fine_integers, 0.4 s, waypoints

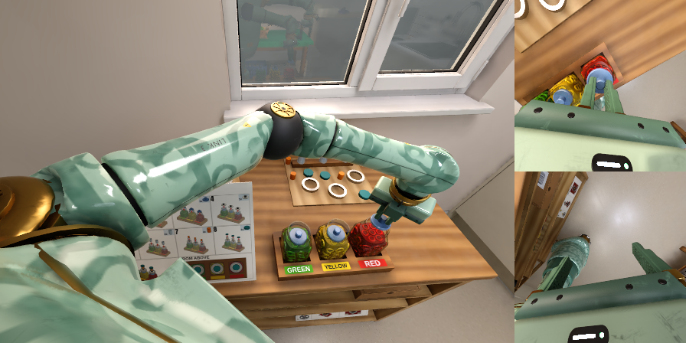R 358 -444 235, 0 0 -100, 0 -100 0, 110. L 537 -51 182, 17 -2 -98, -8 -100 1, 17. Base. Head 36 45. Camera 105 48 645, 57 42 -71, 59 -81 0
35793,-44413,23478,31404,46,-7,11000,53689,-5142,18237,31128,-1202,2717,1651,0,0,0,6306,7868

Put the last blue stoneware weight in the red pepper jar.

35761,-44394,23496,31401,46,-6,11000,53355,-5135,17221,31127,-1199,2715,851,14,0,-1,6301,7869
